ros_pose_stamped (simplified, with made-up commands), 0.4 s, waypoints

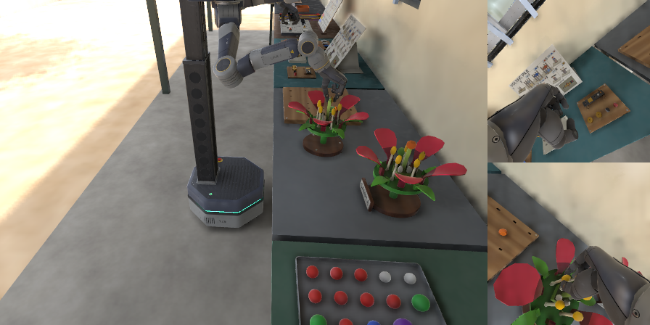R 504 -476 1029, 0 0 -100, 100 6 0, 3, tips 15 34 124, 16 58 126, 6 45 65, -10 41 58, -22 41 52. L 370 369 1112, -1 0 -100, -100 0 1, 11, tips 17 -28 107, 17 -65 108, 6 -43 74, -10 -40 66, -21 -39 59. Base. Camera 272 -1591 1519, -8 81 -58, 100 9 -2
right_pose: {position: {x: 0.5037, y: -0.4761, z: 1.0288}, orientation: {x: -0.685, y: -0.728, z: -0.002, w: 0.001}}
right_gripper: {position: 0.0031}
right_thumb: {thumb_x: 0.0150, thumb_y: 0.0335, thumb_z: 0.1242}
right_index: {index_x: 0.0157, index_y: 0.0582, index_z: 0.1256}
right_middle: {middle_x: 0.0064, middle_y: 0.0451, middle_z: 0.0649}
right_ring: {ring_x: -0.0103, ring_y: 0.0414, ring_z: 0.0576}
right_little: {little_x: -0.0215, little_y: 0.0408, little_z: 0.0523}
left_pose: {position: {x: 0.3700, y: 0.3693, z: 1.1118}, orientation: {x: 0.707, y: -0.707, z: -0.002, w: 0.002}}
left_gripper: {position: 0.0112}
left_thumb: {thumb_x: 0.0171, thumb_y: -0.0281, thumb_z: 0.1066}
left_index: {index_x: 0.0174, index_y: -0.0655, index_z: 0.1077}
left_middle: {middle_x: 0.0064, middle_y: -0.0432, middle_z: 0.0736}
left_ring: {ring_x: -0.0102, ring_y: -0.0402, ring_z: 0.0658}
left_little: {little_x: -0.0209, little_y: -0.0386, little_z: 0.0591}
base: {forward: 0.0000, left: 0.0000, turn_left: 0.000}

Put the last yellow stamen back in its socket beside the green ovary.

right_pose: {position: {x: 0.5037, y: -0.4762, z: 1.0176}, orientation: {x: -0.682, y: -0.731, z: -0.002, w: 0.002}}
right_gripper: {position: 0.0000}
right_thumb: {thumb_x: 0.0159, thumb_y: 0.0419, thumb_z: 0.1217}
right_index: {index_x: 0.0169, index_y: 0.0508, index_z: 0.1230}
right_middle: {middle_x: 0.0064, middle_y: 0.0450, middle_z: 0.0647}
right_ring: {ring_x: -0.0105, ring_y: 0.0416, ring_z: 0.0573}
right_little: {little_x: -0.0207, little_y: 0.0400, little_z: 0.0530}
left_gripper: {position: 0.0114}
left_thumb: {thumb_x: 0.0170, thumb_y: -0.0280, thumb_z: 0.1066}
left_index: {index_x: 0.0181, index_y: -0.0651, index_z: 0.1077}
left_middle: {middle_x: 0.0064, middle_y: -0.0433, middle_z: 0.0737}
left_ring: {ring_x: -0.0102, ring_y: -0.0401, ring_z: 0.0658}
left_little: {little_x: -0.0205, little_y: -0.0387, little_z: 0.0591}
base: {forward: -0.0002, left: -0.0002, turn_left: 0.000}
